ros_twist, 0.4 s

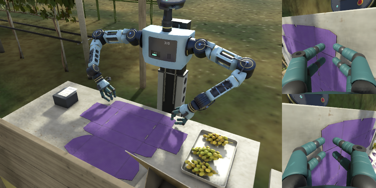R 361 -254 44, 2 62 -79, 1 79 62, 15, tips 19 -16 131, 19 16 131, -19 16 131, -19 -16 131. L 368 217 44, -1 -61 -79, 1 79 -61, 16, tips 18 16 131, 19 -16 131, -19 -16 131, -19 16 131. Base. Camera 1341 543 856, -73 -42 -53, -49 87 -1

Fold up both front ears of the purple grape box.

right_twist: {linear: {x: -0.001, y: 0.004, z: 0.001}, angular: {x: 0.00, y: 0.00, z: 0.00}}
right_gripper: {position: 0.016}
right_thumb: {thumb_x: 0.000, thumb_y: 0.000, thumb_z: 0.000}
right_index: {index_x: 0.000, index_y: 0.000, index_z: 0.000}
right_middle: {middle_x: 0.000, middle_y: 0.000, middle_z: 0.000}
right_ring: {ring_x: 0.000, ring_y: 0.000, ring_z: 0.000}
left_twist: {linear: {x: 0.000, y: 0.000, z: 0.000}, angular: {x: 0.00, y: 0.00, z: 0.00}}
left_gripper: {position: 0.016}
left_thumb: {thumb_x: 0.000, thumb_y: 0.000, thumb_z: 0.000}
left_index: {index_x: 0.000, index_y: 0.000, index_z: 0.000}
left_middle: {middle_x: 0.000, middle_y: 0.000, middle_z: 0.000}
left_ring: {ring_x: 0.000, ring_y: 0.000, ring_z: 0.000}
cmd_vel: {linear: {x: 0.000, y: 0.000}, angular: {z: 0.000}}
